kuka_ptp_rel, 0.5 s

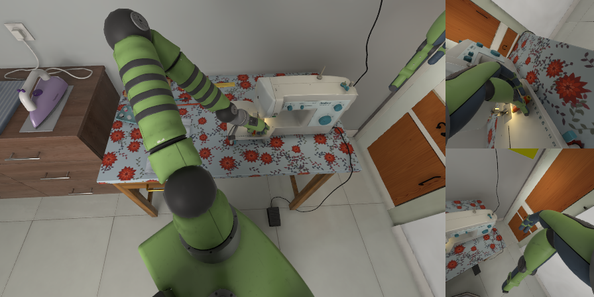R joints -61 23 -13 81 -38 68 55, 513 95 598, 0 0 -100, 100 0 0, 118, tips 15 -28 141, 23 110 144, 6 110 144. L joints -102 -38 -136 136 -16 -20 -94, 479 417 88, 34 26 -90, -70 71 -6, 28, tips 15 -19 147, 23 -62 144, 6 -62 144. Torso joints 511. Camera 14 56 859, 32 41 -85, 79 -62 0

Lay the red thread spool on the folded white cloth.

L: GRIP(9.8)
L: SET_thumb({thumb_x -0.1, thumb_y -6.3, thumb_z 0.0})
L: SET_index({index_x 0.0, index_y 7.2, index_z 0.0})
L: SET_middle({middle_x 0.0, middle_y 7.4, middle_z 0.1})
